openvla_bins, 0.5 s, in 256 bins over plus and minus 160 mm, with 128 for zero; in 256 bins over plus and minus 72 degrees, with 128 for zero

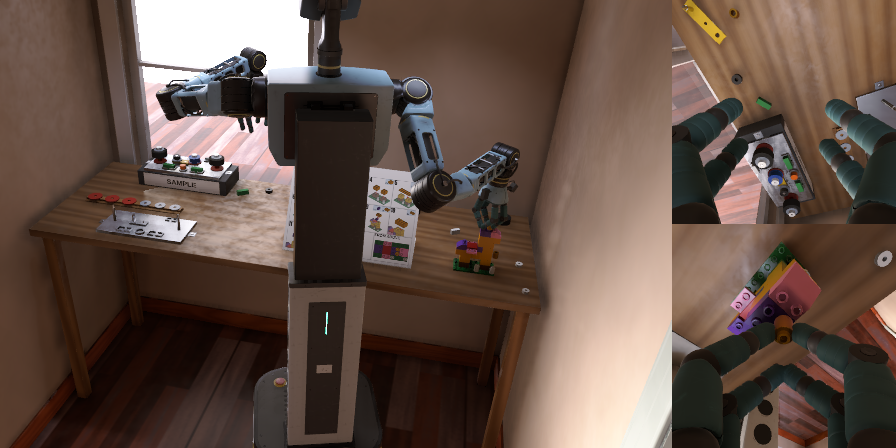R 456 1 1884, -13 89 44, 56 43 -71, 8, tips 19 -12 129, 19 12 130, -19 4 128, -19 -5 128. L -274 -335 2089, -4 86 51, -54 41 -74, 62, tips 18 39 131, 19 -39 131, -19 -38 131, -19 38 131. Base. Camera 1904, 5 -86 -50

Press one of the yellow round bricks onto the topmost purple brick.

127 131 129 128 128 128 0 128 128 128 128 128 128 128 128 128 128 128 128 128 128 128 128 128 128 140 128 128 128 128 128 128 128 128 128 128 128 128 128 128 128
